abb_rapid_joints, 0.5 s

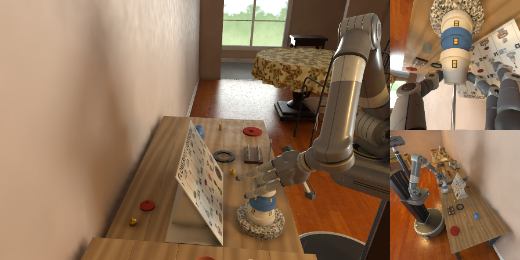R joints -47 26 39 117 -88 93 25, 319 383 202, 66 -29 -70, 40 91 0, 50, tips 0 -38 176, 30 94 176, 0 35 178, -30 99 175. Torso joints 645. Base. Camera 72 1185 759, 50 -75 -43, -83 -56 1
MoveAbsJ [-47.4,25.7,39.0,116.8,-88.2,93.1,25.2], vmax, fine, tool0;
g_MoveTo 49.9;
Set_thumb [0.0,-37.7,175.9];
Set_index [30.3,94.3,176.2];
Set_middle [0.0,35.5,177.9];
Set_ring [-30.3,99.5,174.7];
Set_torso [645.2];
Set_base [0.0,0.0,0.0];

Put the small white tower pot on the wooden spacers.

g_MoveTo 62.8;
Set_thumb [0.0,-44.6,176.0];
Set_index [30.3,108.3,169.2];
Set_middle [0.0,41.1,178.1];
Set_ring [-30.3,110.5,168.2];
